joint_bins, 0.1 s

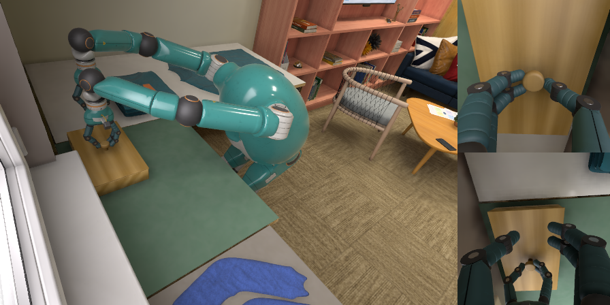R joints 139 49 -78 54 -79 104 31, 658 -152 153, 0 0 -100, -99 -12 0, 40, tips 0 -29 145, 12 28 147, -12 28 146. L joints 138 23 -81 35 -80 98 49, 661 -12 82, 0 1 -100, 99 12 0, 24, tips 0 22 145, 12 -21 146, -12 -18 146. Torso joints 243. Base. Camera 726 820 724, -46 -62 -64, -86 49 14

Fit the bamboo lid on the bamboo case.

128 128 128 128 128 128 128 81 128 128 128 128 128 128 128 128 128 128 128 128 128 128 128 128 58 128 129 128 128 127 128 128 126 128 128 128 128 128
